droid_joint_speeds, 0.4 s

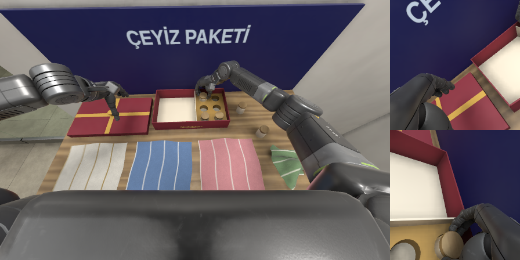R joints 65 19 -70 59 77 -51 -23, 602 -46 64, 0 0 -100, 57 82 0, 41, tips 15 17 124, 24 74 125, 6 74 126, -10 43 56, -22 42 51. L joints 113 77 -117 132 57 -63 64, 401 293 212, 0 0 -100, -100 0 0, 96, tips 15 12 123, 21 -106 124, 4 -106 125, -13 -107 122, -28 -104 102. Torso joints 340. Base. Head 0 60. Camera 64 2 614, 49 0 -87, 0 -100 0

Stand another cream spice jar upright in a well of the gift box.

[0.00, 0.00, 0.00, 0.00, 0.00, 0.00, 0.00, 0.50, 0.000, -0.005, 0.000, 0.000, 0.006, 0.000, 0.000, 0.012, 0.000, 0.000, 0.000, 0.000, 0.000, 0.000, 0.000, 0.00, 0.00, 0.00, 0.00, 0.00, 0.00, 0.00, 0.00, 0.000, 0.000, 0.000, 0.000, 0.000, 0.000, 0.000, 0.000, 0.000, 0.000, 0.000, 0.000, 0.000, 0.000, 0.000, 0.000, 0.000, 0.000, 0.000, 0.00, 0.00]
